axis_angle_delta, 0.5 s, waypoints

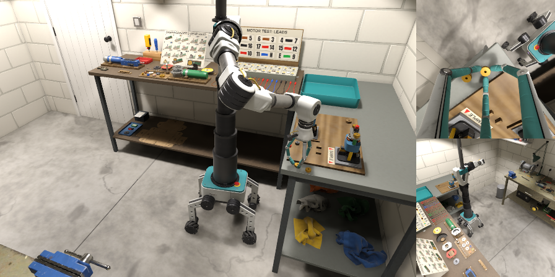R 402 -357 861, 0 0 -100, -21 98 0, 26, tips 0 -19 200, 17 10 200, -17 10 200. Base. Camera 248 -1418 1658, -21 81 -54, 97 23 -2

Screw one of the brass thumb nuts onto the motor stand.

position: 0.0 0.0 -0.5; gripper: 0.7; thumb: 0.0 0.6 -0.2; index: -0.9 -0.5 -0.3; middle: 0.8 -0.5 -0.3
base: 0.0 0.0 0.0
